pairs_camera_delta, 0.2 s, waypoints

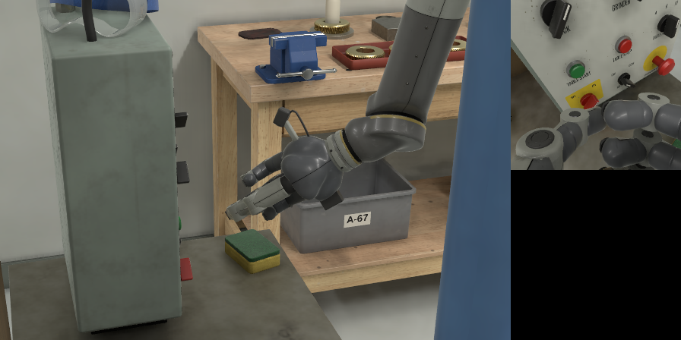R -25 61 1318, -82 47 33, 26 -21 94, 0, tips 0 0 176, 30 14 133, 0 15 132, -30 14 133. Camera 782, 0 -91 -41

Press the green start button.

position x=-12 y=+5 z=+6 rotation rx=+1.5 ry=-8.6 rz=-1.7 thumb thumb_x=+0 thumb_y=+0 thumb_z=+0 index index_x=+0 index_y=+0 index_z=+0 middle middle_x=+0 middle_y=+0 middle_z=+0 ring ring_x=+0 ring_y=+0 ring_z=+0
